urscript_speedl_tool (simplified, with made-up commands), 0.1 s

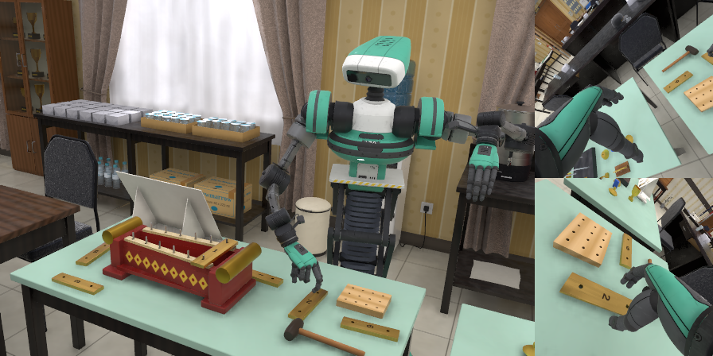R 148 788 1382, 1 100 -1, 78 -1 -62, 65, tips 15 7 125, 23 87 126, 6 87 126, -10 40 66, -21 39 60. L 621 453 1369, 0 100 0, 43 -1 90, 96, tips 15 12 123, 21 -106 124, 4 -106 125, -13 -107 122, -28 -104 102. Base. Camera 867, 1 30 95, 100 -4 0

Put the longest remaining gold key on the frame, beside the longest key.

right: speedl(in_tool([0.012, 0.020, 0.078, -0.01, 0.00, -0.26]), a=5)
right: rq_move(81)
right: set_thumb([0.000, 0.000, 0.000])
right: set_index([0.000, 0.000, 0.000])
right: set_middle([0.000, 0.000, 0.000])
right: set_ring([0.000, 0.000, 0.000])
right: set_little([0.000, 0.000, 0.000])
left: speedl(in_tool([0.000, 0.000, 0.000, 0.00, 0.00, 0.00]), a=5)
left: rq_move(0)
left: set_thumb([0.000, 0.000, 0.000])
left: set_index([0.000, 0.000, 0.000])
left: set_middle([0.000, 0.000, 0.000])
left: set_ring([0.000, 0.000, 0.000])
left: set_little([0.000, 0.000, 0.000])
set_base([0.000, 0.000, 0.00])
